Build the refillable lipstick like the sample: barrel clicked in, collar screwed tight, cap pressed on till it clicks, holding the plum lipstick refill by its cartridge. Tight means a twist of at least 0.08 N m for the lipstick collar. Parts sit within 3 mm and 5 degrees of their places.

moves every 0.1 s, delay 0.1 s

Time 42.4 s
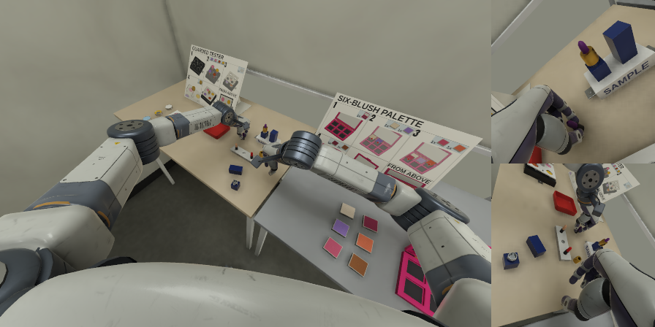C552 R519618338500600500471500596011t515528624i515565625m507544575r490540566l479539559e601592285 L496643407502600503438503421002t515466624i516443626m507456568r490460561l479460555e428574327 E509552

L499494497500502500500m500500497r500499497l500499498
L499484493500504500500
L498475483500508500500m500500497l500499498
L497471470500513500500m500499498r499499499
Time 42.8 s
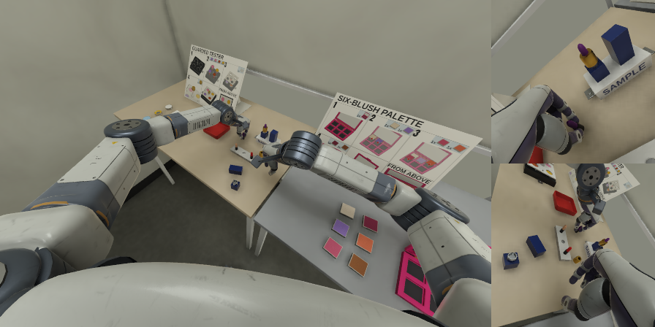C552 R519618338500600500471500596011t515528624i515565625m507544575r490540566l479539559e601592285 L496640406502600503436503423002t515466624i516443626m507456565r490459557l479459552e426573327 E509552

L495472457500517500500e460486491
L494474452500518499500e460486489
L494479449499517499500r500498499l500499500e463489487
L494482448499517500500e466491486
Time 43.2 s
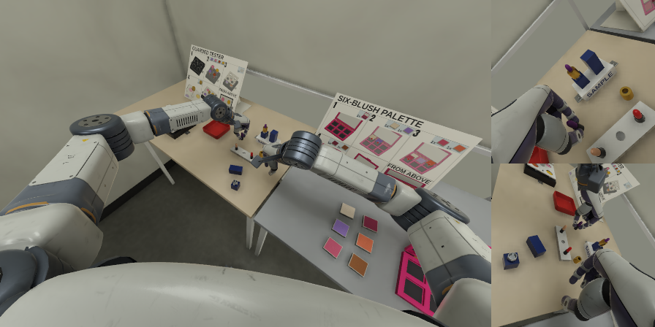C552 R519618338500600500471500596011t515528624i515565625m507544575r490540566l479539559e601593285 L494629391502600503422504437002t515466624i516443626m507455563r490459556l478459551e412568324 E509552

L495484447499518500500e470493486
L495486447499518500500e472494485
R500499500 L495488446499518500500e475495485
L494490446499518500500e477496485
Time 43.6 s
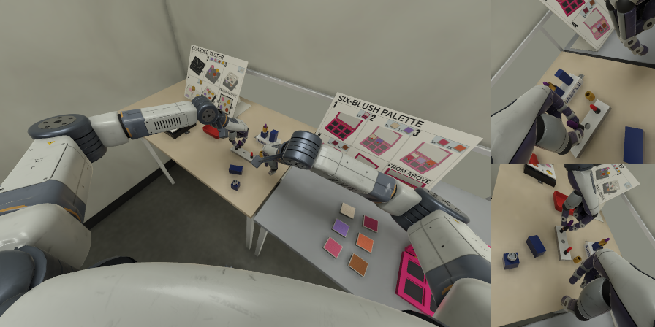C552 R519618338500600500471500596011t515528624i515565625m507544575r490540566l479539559e601592285 L492623374503600503411504454002t515466624i516443626m507455563r490457556l478458551e399564318 E509552

L494494445498518500500e479499485
L494497445499518500500e480499485
L495503449499517500500
L495509454499516500500
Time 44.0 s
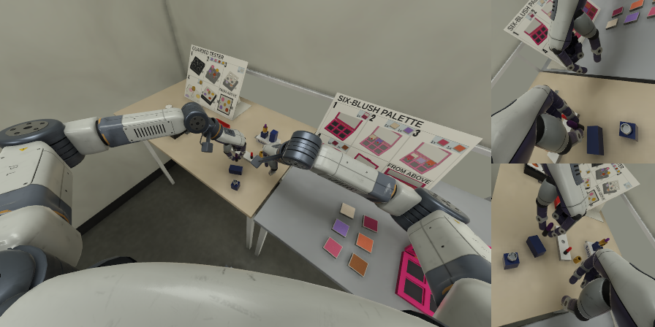C552 R519618338500600500471500596011t515528624i515565625m507544575r490540566l479539559e601592285 L489620350503600502402503479002t515466624i516443626m507455563r490457556l478458551e390563312 E509552

L496514466499512500500
L498516482499507500500
L500514494499503500500
hold
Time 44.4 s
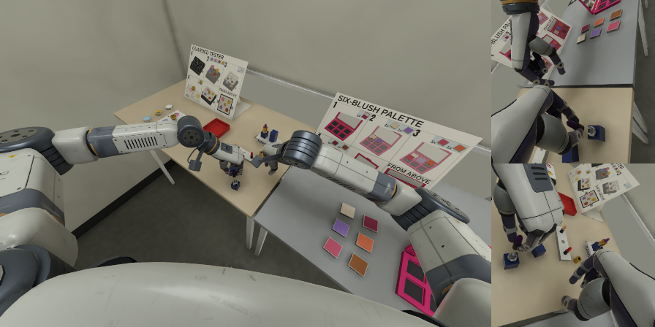C552 R519618338500600500471500596011t515528624i515565625m507544575r490540566l479539559e601592285 L488624336503600501400503496002t515466624i516443626m507455563r490457556l478458551e386565309 E509552

L500503500
hold
hold
L500504501500500498500
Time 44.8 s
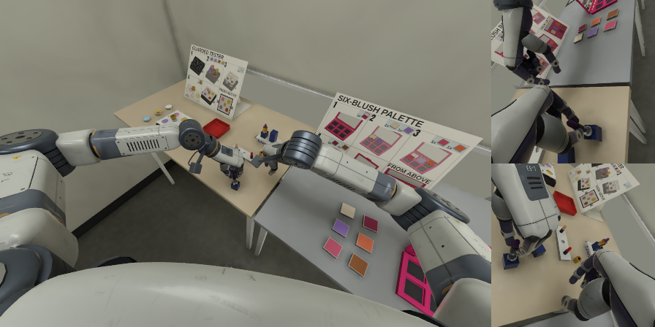C552 R519618338500600500471500596011t515528624i515565625m507544575r490540566l479539559e601592285 L488626336503600500400503497002t515466624i516443626m507455563r490457556l478458551e386566308 E509552

L501509502500500496500
L500513501
L500514500
L500511500
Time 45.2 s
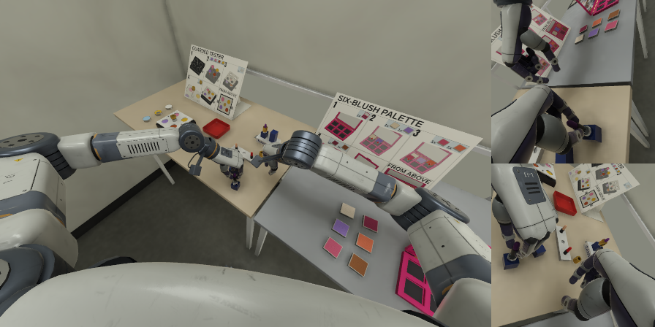C552 R519618338500600500471500596011t515528624i515565625m507544575r490540566l479539559e601592285 L488629336507600500400507497002t515466624i516443626m507455563r490457556l478458551e386568308 E509552

L501509500
L500507500
L500507500
hold
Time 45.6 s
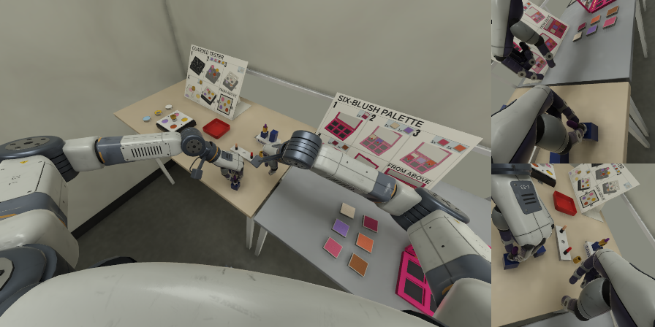C552 R519618338500600500471500596011t515528624i515565625m507544575r490540566l479539559e601592285 L488633336507600500400507497002t515466624i516443626m507455563r490457556l478458551e386570307 E509552

L500502500
hold
hold
Lt500496499i501504499
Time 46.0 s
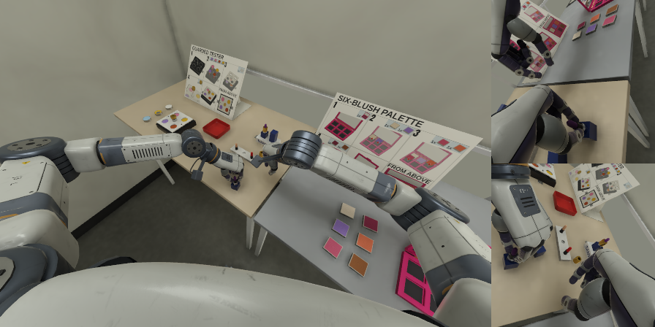C552 R519618338500600500471500596011t515528624i515565625m507544575r490540566l479539559e601592285 L488634336507600500400507497002t515466624i516443626m507455563r490457556l478458551e387571307 E509552

Lt500501500i500501500
Lt500502500i500498500
Lt500504500i499496500
Lt500504500
